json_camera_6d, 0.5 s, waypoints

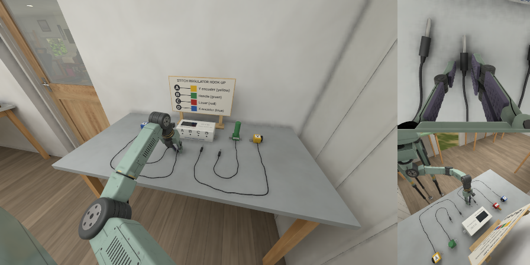R -122 92 756, 17 59 79, 98 -4 -19, 26. Base. Camera 518, 0 -83 -55
{"arm": {"position": [-0.122, 0.092, 0.756], "rotation": [0.078, -0.807, 0.585, 0.982, -0.041, -0.187], "gripper": 0.026}, "base": [0.000, 0.000, 0.000]}

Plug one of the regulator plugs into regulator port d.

{"arm": {"position": [-0.122, 0.093, 0.757], "rotation": [0.076, -0.804, 0.590, 0.981, -0.046, -0.189], "gripper": 0.000}, "base": [0.000, 0.001, 0.000]}
